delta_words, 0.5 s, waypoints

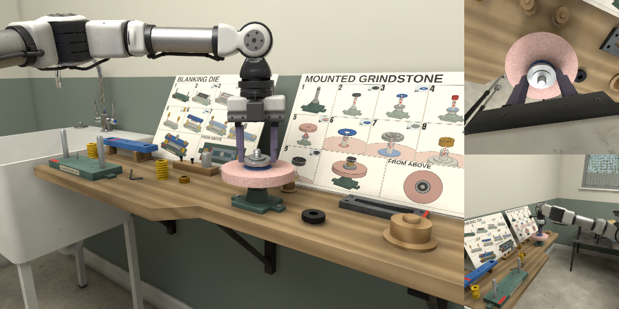R 48 170 688, 1 100 0, 99 -1 -13, 54. Base. Camera 277, 0 23 97, 100 2 0

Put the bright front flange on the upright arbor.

R down 9 near 1 tipaway 0 close 10
